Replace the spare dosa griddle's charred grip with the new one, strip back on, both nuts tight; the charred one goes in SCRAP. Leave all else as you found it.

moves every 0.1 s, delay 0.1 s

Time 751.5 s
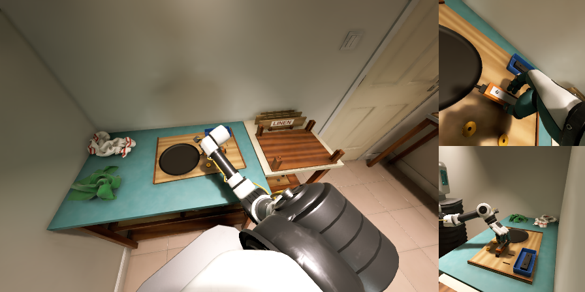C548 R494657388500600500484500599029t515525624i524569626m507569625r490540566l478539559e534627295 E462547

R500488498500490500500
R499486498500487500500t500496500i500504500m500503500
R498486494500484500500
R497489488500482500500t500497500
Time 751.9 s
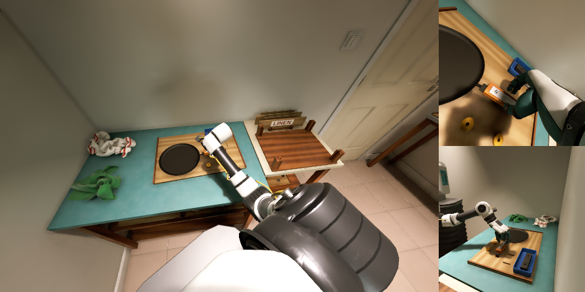C548 R494654388500600500473500596030t515524624i524570626m507570625r490540566l478539559e537627296 E462547

R495493483500480500500
R493495480500480500500
R492497478500480500500
R493498478500481500500
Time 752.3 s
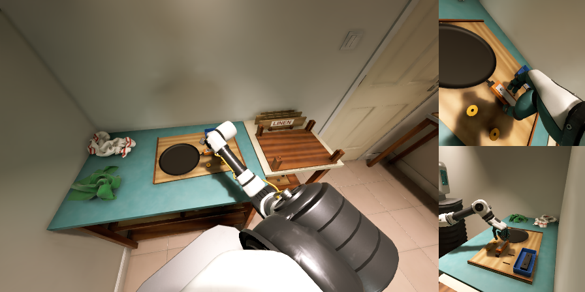C548 R492651382500600500447500585036t515521624i524573626m507572625r490540566l478539559e544626295 E462547

R493499478500481500500
R493499479500481501500
R493500480500480500500
R494501481500480500500
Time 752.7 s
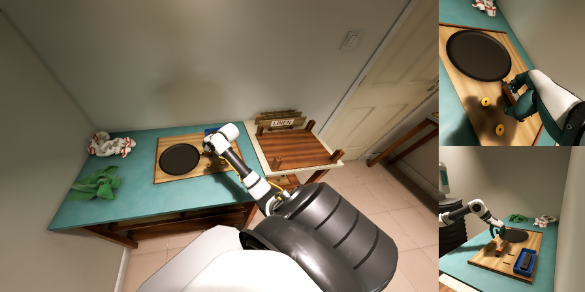C548 R489651375500600501430500571036t515521624i524573626m507572625r490540566l478539559e548626294 E462547

R494504483499480500500
R495506485499480500500
R496510489499480500500
R497512491500481500500
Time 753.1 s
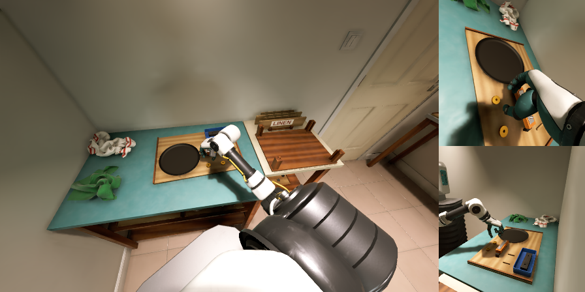C548 R487653368500600500412500547036t515521624i524573626m507572625r490540566l478539559e552625294 E462547

R498513494500483501500
R499512496500485500500
R499509499500489500500
R499506499500493500500
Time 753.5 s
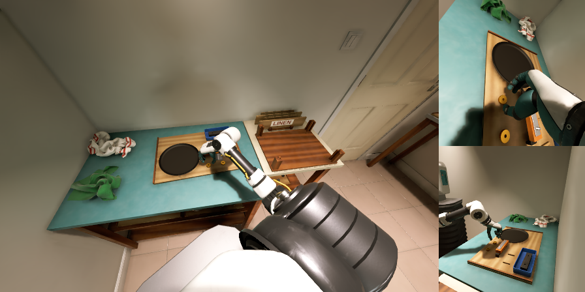C548 R487659366500600500404500526036t515521624i524573626m507572625r490540566l478539559e551624296 E462547

hold
R499500499500499500500
hold
hold
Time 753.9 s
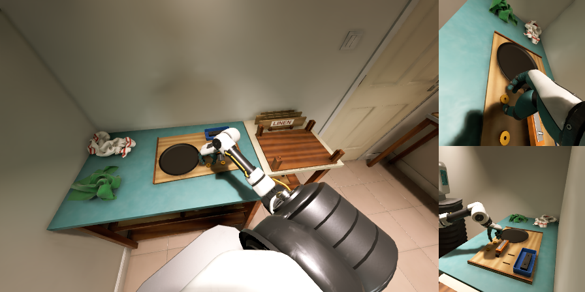C548 R486660366500600500402500522036t515521624i524573626m507572625r490540566l478539559e551624296 E462547

hold
R499505499t500504500i499497500m500498500
R499511499t501509499i499495499m500496499r500501499l501500499
R499515499t500504499i500497499m500498499r500501500l501500500
R499513499t500499500i501500500m499500500r500500501
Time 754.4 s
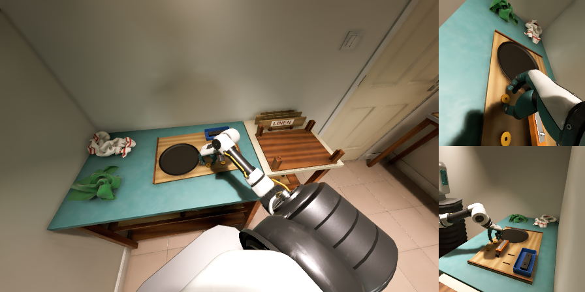C548 R486663366500600500402500522028t515527624i523569625m507570625r490540565l479539559e550625295 E462547

R500508499i500502501m500501501
R500503499t500497501
hold
Rt500504501i500494500m500494500
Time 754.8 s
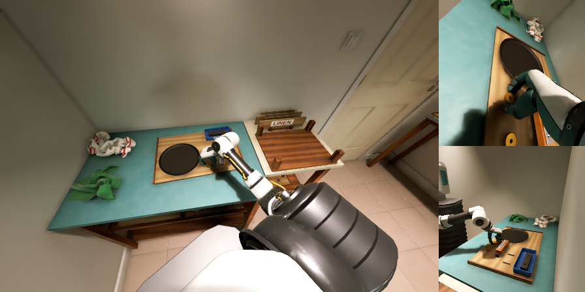C548 R486666366500600500402500522032t515524624i524571626m506570626r490540566l479539559e549625294 E462547

Rt500505500
Rt500506500i500493500m500494500
Rt500503499i500498499m500499499
Rt500507499i500496499m500497499r500500499
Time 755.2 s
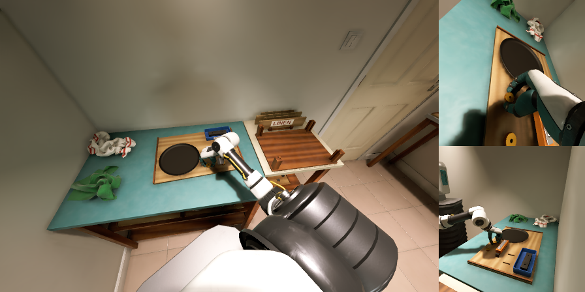C548 R486667366500600500402500522021t515528625i524564626m506564626r490540566l479539559e549625294 E462547

Rt501512497i499494498m500495498r500500497l500500498
R499497499t501510498i499495499
R499493499t501510497i499494498r500500497l500500497
R499488499t501511497m499495498r500500497
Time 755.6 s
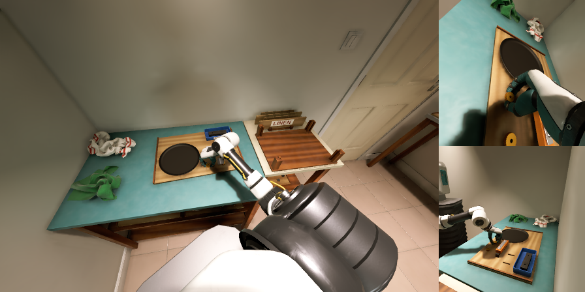C548 R486666366500600500402500522018t515530624i524564625m507563625r490540564l479540557e549625294 E462547

R500485499i499493498m499494498r500500497l501500498
R500486500t501511497r500500497l501501498
R500491499t501512496r500500497l500501498
R499495499
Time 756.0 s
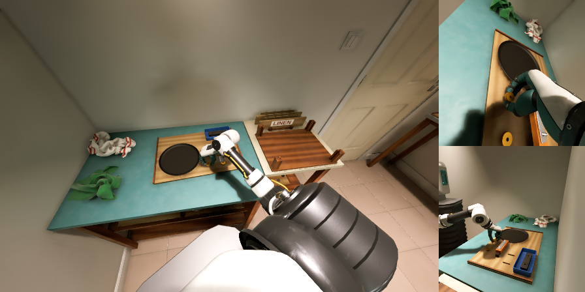C548 R486662366500600500402500522017t515531624i524563625m506562625r490540561l479540555e550625295 E462547

Ri499493498r500501497l500500498
hold
Rt501512497l500501498
R500495499500498500500
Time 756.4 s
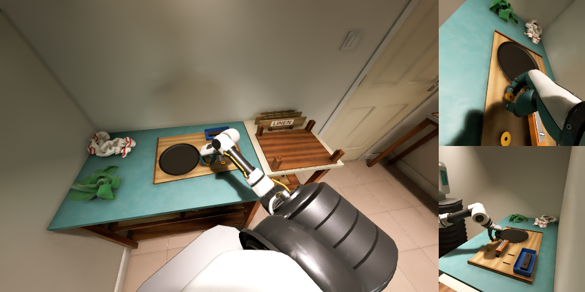C548 R486661366500600500402500522017t515531624i524563625m506563625r491541558l479540553e551624296 E462547

R500490499500496500500r499501499
R500483501500493500500
R500476503500490500500
R499472507500486500500r500502499
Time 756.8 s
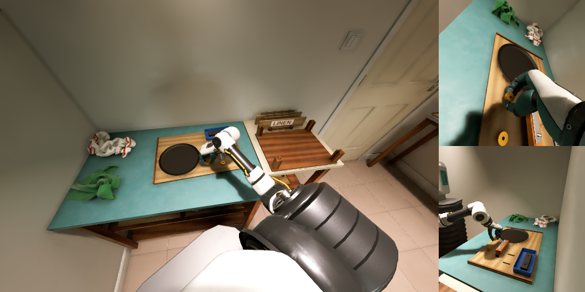C548 R486658366500600500401500516017t515531624i524563625m506563625r490541556l478542551e551622299 E462547

R499472514500483500500
R499477522500482500500
R499483530500482500500
R498490533500484500500
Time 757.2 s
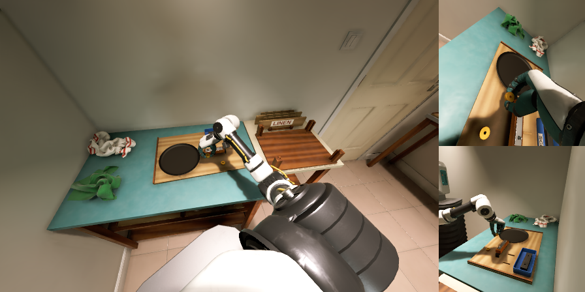C548 R486649371500600500400500497017t515531624i524563625m506563625r490543556l478542551e548618307 E462547

R498494532500486500500t501514496i499492498m500493497
R499497526500488500500t501516495i499491498
R500497518500491500500m500492497
R500498509501495500500
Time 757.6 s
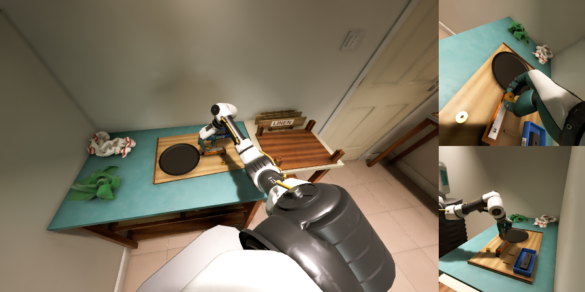C548 R486647384500600499403500476017t515531624i524563625m506562625r490543556l478542551e534608320 E462547

R500498503
R500498500
hold
hold
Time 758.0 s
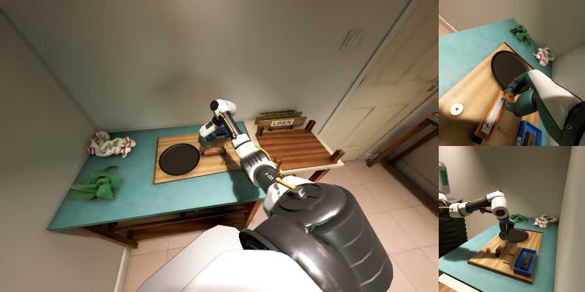C548 R486647386500600500404500473016t515531624i524563626m506562625r490543556l478542551e533607321 E462547

R499499498500497500500
R499501498500494500500
R498503498500489500500
R498505499500486500500
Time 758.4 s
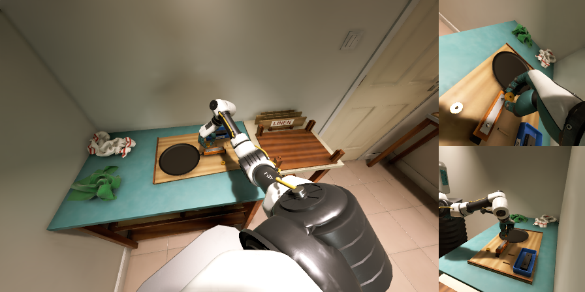C548 R486648386500600500406500466016t515531624i524563626m506562625r490543556l478542551e530606322 E462547

R498507499500484500500
R499508498500485500500
R500506498500488500500t503516495i498491497
R500504497500492500500
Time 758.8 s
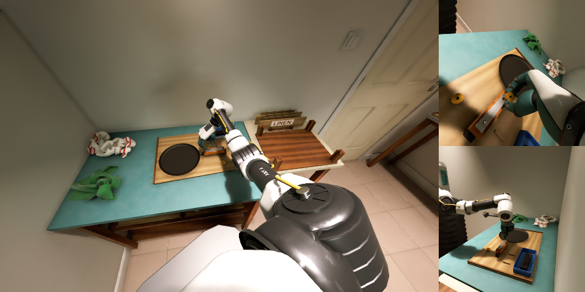C548 R485651386500600500413499450016t515531624i524563626m506562625r490543556l478542551e525602325 E462547

R500501498
hold
hold
hold
R500500498
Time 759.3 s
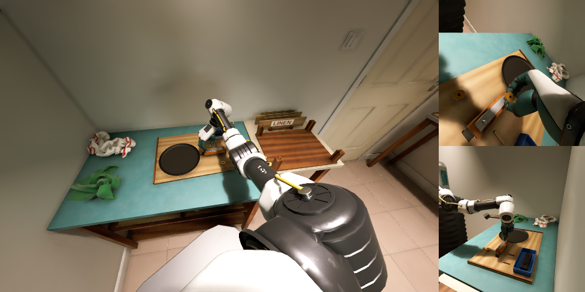C548 R485652386500600500416499446016t516531624i524563626m506562625r490543556l478542551e522600326 E462547

R500502499
R500504498
R500503499
R500502498501500499500
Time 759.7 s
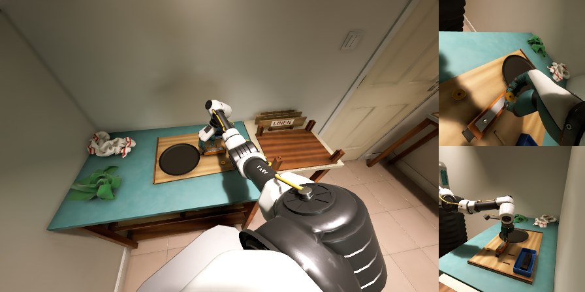C548 R485654386500600499416499446016t516531624i524563626m506562625r490543556l478542551e522600326 E462547

hold
hold
hold
R500498499500512500500
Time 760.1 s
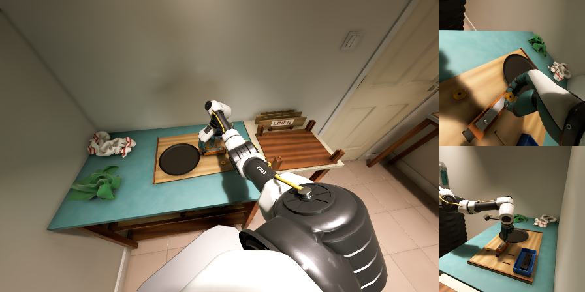C548 R485655386500600500416500446016t516531624i524563626m506562625r490543556l478542551e522601326 E462547

R501498499500526500500t500516495
R501499498500540500500
R501499498501549500500
R500498498501555500500
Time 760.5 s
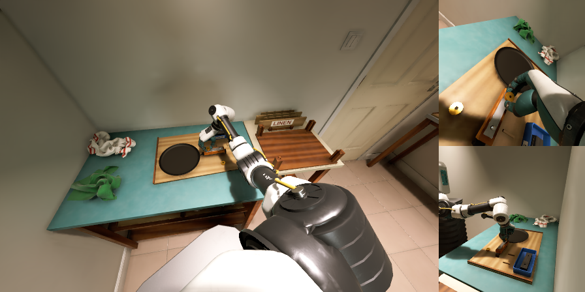C548 R486655386501600500402501479016t515531624i524563625m506562625r490543556l478542551e530608321 E462547

R500498497501557501500
R499499498500558501500
R499499498500559501500
R498498498500560500500
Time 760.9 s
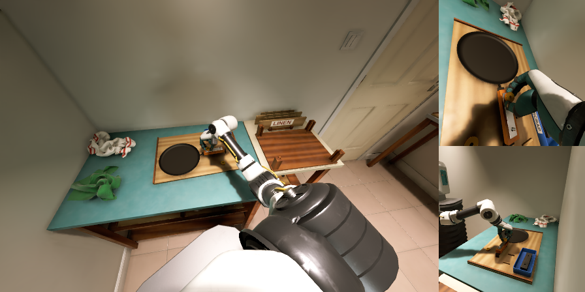C548 R485655386500600499420500559016t514531624i524562625m506562625r490543556l478542551e540622303 E462547

R498498498501560500500
R498498498500561499500
R498499498500561499500t504516495m500492496
R498498499500561499500
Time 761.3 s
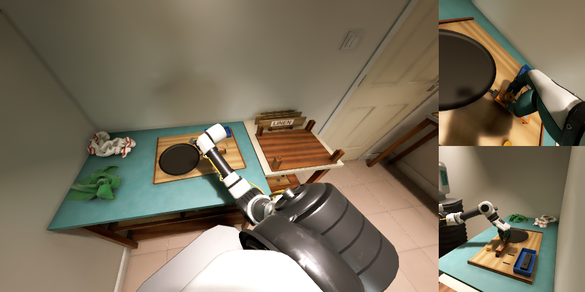C548 R485655386499600500476500597016t513531624i524562625m506562625r490543556l478542551e529627295 E462547

R498498499500560499500
R497498499500561499500
R497498499500560499500
R497498499500561499500
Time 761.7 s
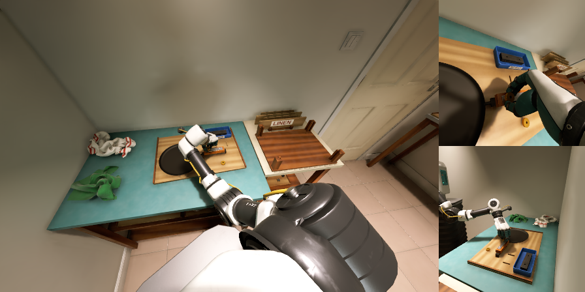C548 R485655386499600500560500580016t514531624i524562625m506562624r490543556l478542551e507623296 E462547

R497498500499561500500
R497498500499554500500
R498498500499543500500t505515496i498492498m500492497
R499497499499529499500t502507499i499496499m500496499
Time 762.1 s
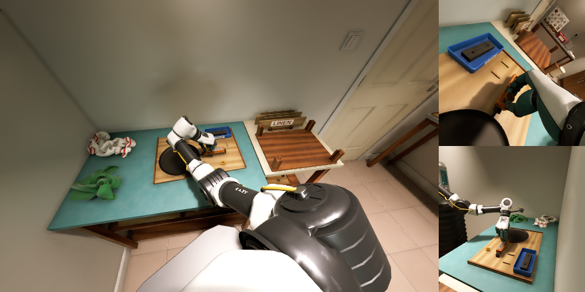C548 R485655386500600501598500521016t514531624i524562625m506563625r490543556l478542551e495609308 E462547

R499497498499516500500t500499500i500501500m500501500
R499498498499505500500t500497500i500502500m500502500
R499498498499497500500t500495500i500504500m500504500
R499497498499487500500t501493500i500507500m500506500r500499502l500499502
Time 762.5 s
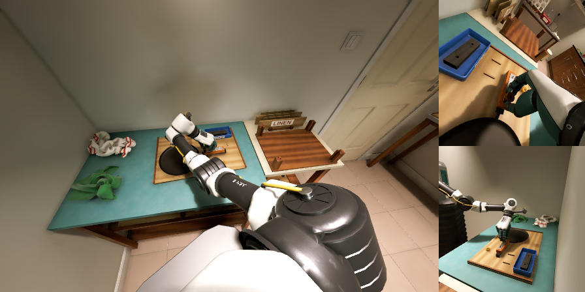C548 R485655386500600500600500509022t513528624i524565626m506566625r490543556l478542551e494605311 E462547

R500497498500476500500t501495500m500507500r500498506l500499503
R500497498500462500500i500503500m500503500r500499505l501497504
R501498498500451500500r500499503l501499505
R501497498500443500500r500498504
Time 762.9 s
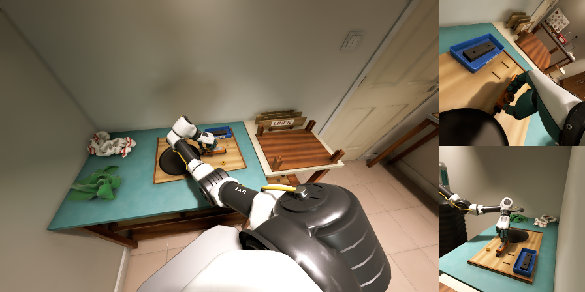C548 R485654386500600500586500551032t514523624i524571626m506571625r490541561l479539556e500616302 E462547

R501497498500441500500l500500503
R500498499500440500500t501500500r500499503
R500498499500440500500r500500502l500500502
R500498499501440500500
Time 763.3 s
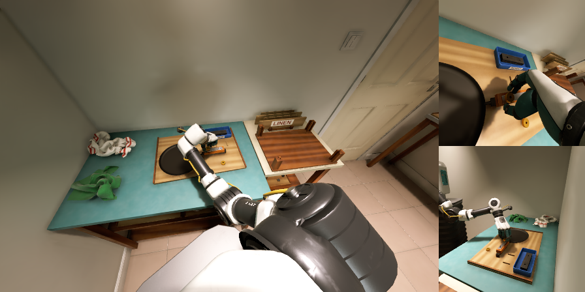C548 R485654386500600499535501594032t515523624i524570626m506571625r490539564l479539559e510624295 E462547

R500498499501439500500r500501501
R500499499500439501500
R500498499499440501500
R500498498499440501500
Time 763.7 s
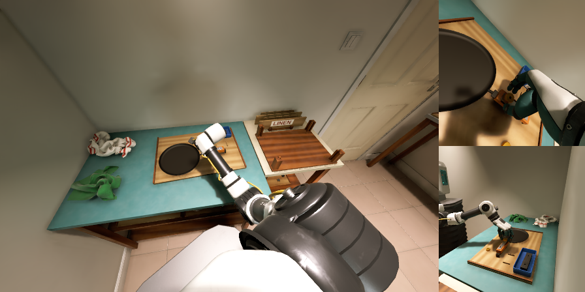C548 R485654386501600500449500586032t515523624i524570626m506571625r490540566l479539560e533626297 E462547

R500498499500440501500
R500498499500441501500
R500498499499441500500
R500497499499442500500
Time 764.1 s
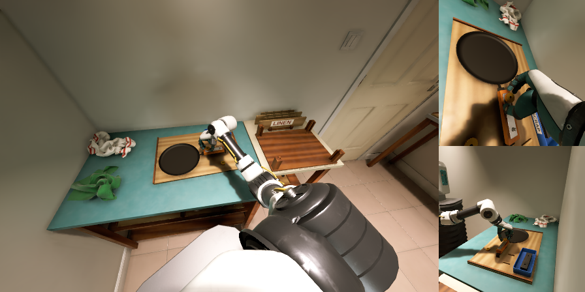C548 R485655386501600501403501525032t515523624i524570626m506571625r490540566l479539560e540617310 E462547

R500498500499444500500
R500498499499449501500t500501500i500498500
R499498498499456501500t500507499i499495499m500497499r500500499l500500499
R499498497499468500500t500501500i500498500m500499500r500500501l500499500
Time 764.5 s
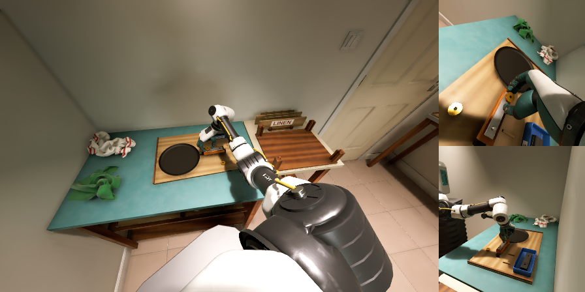C548 R485655386500600500409500459030t515525624i524568626m506570625r490540566l479539560e526605323 E462547

R500498498500483500500t500507499i500496499m500496499r500500499l500500499
Rt500500501i500499500m500500501r500500501l501500500
Rt500507498i500496499m500497499r500500499l501500499
R500497498t501510498i499496499m500497499r500500497l501500497
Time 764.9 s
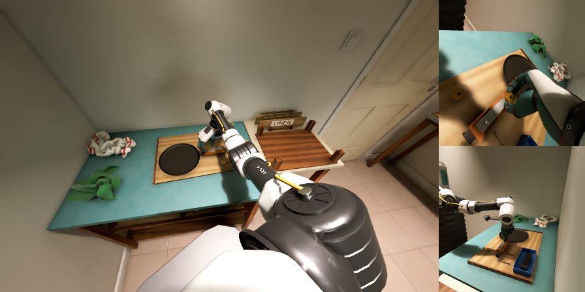C548 R485655386500600500416500446024t515527624i523566625m506568625r490540566l479539559e522600326 E462547

Rt501514496i499494498m500494498
Rr500500497
Rt502514496i499493499m500495499r500500497l500500498
Rl500500498
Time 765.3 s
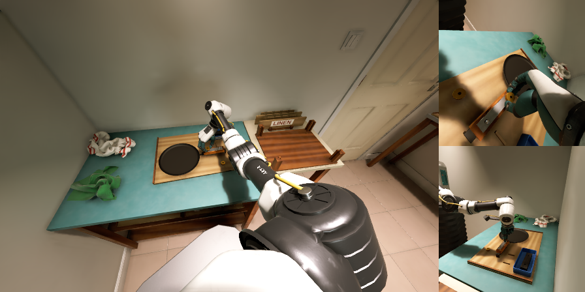C548 R485655386500600500416500446018t515531623i523563624m506564624r490540562l479539556e522600325 E462547

Rt502514496r500500497l500501498
Rt502515496i499493498m500495499r500500497l500501498
Rl500501498
Rr500501498l500501498
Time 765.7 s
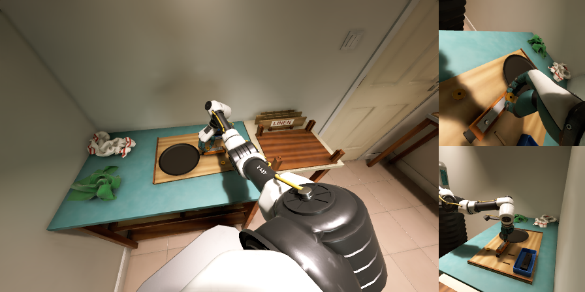C548 R485655386500600500416500446018t515530624i523562625m507563624r491540558l479540553e522600326 E462547

R499498498500501500500
R499498498500511500500
R499498498500523500500t502516495r499501499l500501499
R499498498501539500500
R499498498501550500500
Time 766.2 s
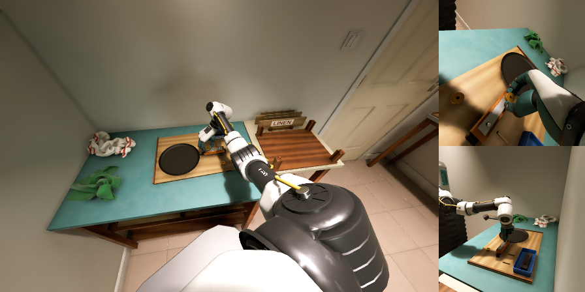C548 R485655386500600500410500457018t515530624i523562625m507563624r490541557l478541552e526604323 E462547

R498498498500556500500m499496498r500502499
R498498498500558500500
R497498499500559500500
R497498499501559500500
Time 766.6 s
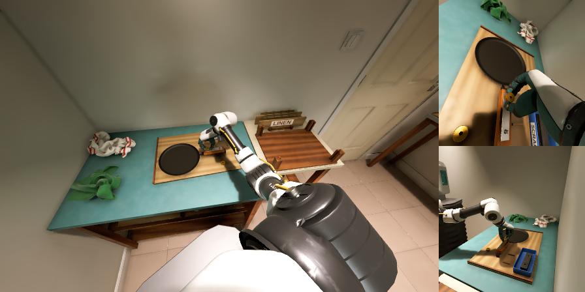C548 R485655386501600499406501533017t514530624i523562625m506563624r490543556l478542551e540620307 E462547

R497498500501560500500
R498498500501561500500
R498498500501561500500
R498498501501561499500
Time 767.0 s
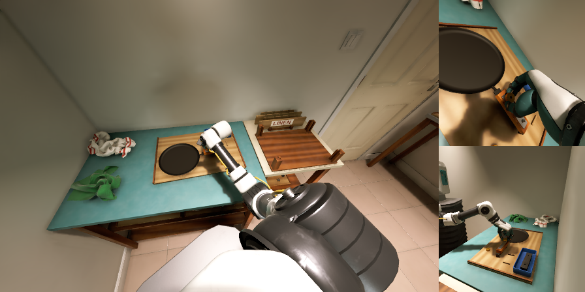C548 R484655386499600499457500590017t514530624i523562625m506564624r490543556l478542551e528627295 E462547

R498498501500561499500
R499498501500562499500
R499498501500561499500
R500498501500561498500
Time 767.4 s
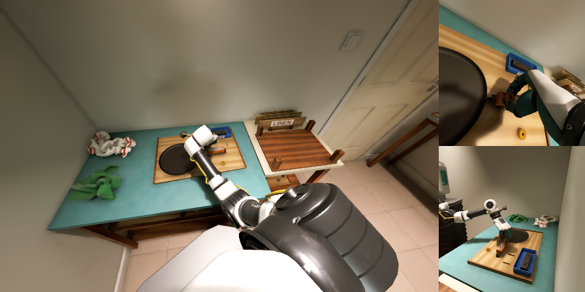C548 R485655387499600500534501594017t513531624i523562625m506564624r490543556l478542551e510624295 E462547

R500498501500561499500
R500498500499561499500
R500497500499554499500
R501497499499544499500t504514496i500494498
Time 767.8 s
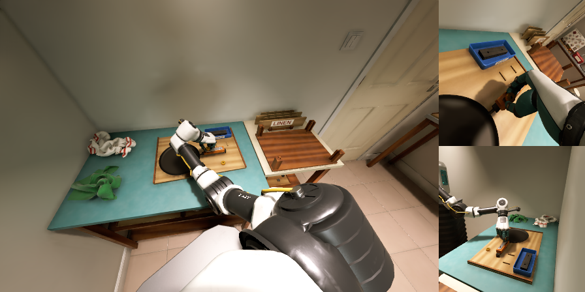C548 R485655387499600501591501542017t513531624i523562625m506564624r490543556l478542551e497612306 E462547

R501497499499530499500t502506498i500497499m500497499
R501497499499516499500t500499500i500501500m500499500
R501497498499505499500t500497500i499503500m500502500
R500497498500497499500t500496500i499505500m500504500
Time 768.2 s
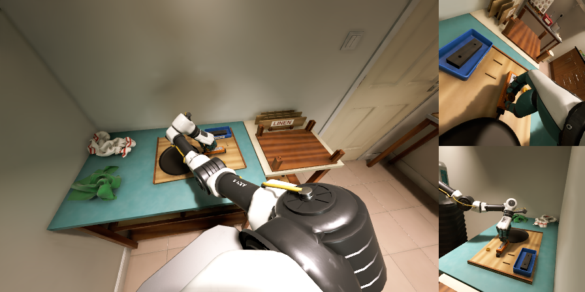C548 R485655387500600500600500509019t513530624i524562625m506565624r490543556l478542551e494604312 E462547

R500497498500487500500t500496500m500504500
R500497498500476500500i500503500m500502500
R500497498500463500500t501497500i501503500m500501500r500499502l500500503
R500497498500451500500t502498501m500501501r500498506l501498505
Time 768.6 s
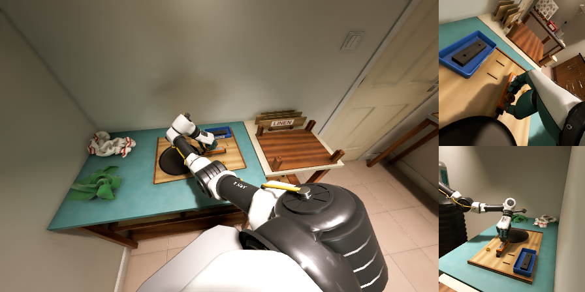C548 R485654387500600500596500528028t513525624i523567625m506569624r490543556l478542551e497612306 E462547

R500498498500443500500i501502501r500498504l501497505
R501498498500440499500r500498506l501498504
R500498498501440500500m501501500r500499505l500500503
R500498498501440500500l500500502
